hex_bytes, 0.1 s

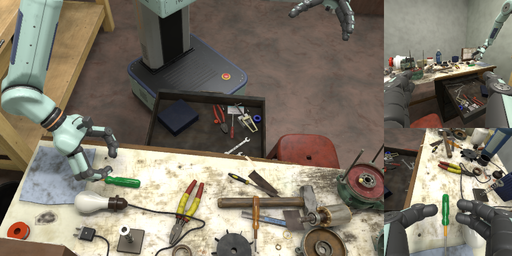R -227 775 410, 60 76 -25, -21 -15 -97, 36, tips 0 -32 158, 15 27 160, -15 27 160. L 412 662 866, -48 7 -87, -88 -5 48, 152, tips 0 92 177, 15 -91 178, -15 -91 178. Camera 1533, -1 83 56, 100 1 0

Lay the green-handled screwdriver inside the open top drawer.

7E480186C8207947E4C1B8007F47FB8007E37F38007E37F3800800801800800800000800800800800800800800800800
